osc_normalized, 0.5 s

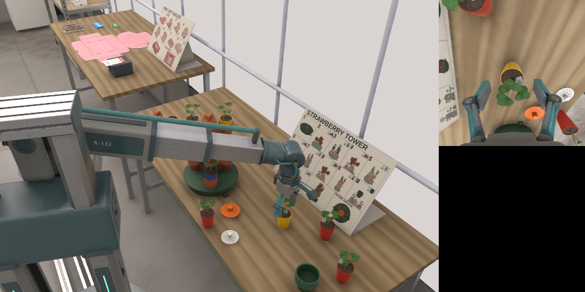R -9 -715 791, 0 0 -100, -60 80 0, 78. Base. Camera -874 -339 1729, 79 -14 -59, -18 -98 -2

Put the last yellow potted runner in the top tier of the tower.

[0.004, 0.004, -0.091, 0.000, 0.000, 0.000, 0.03, 0.000, 0.000, 0.000]
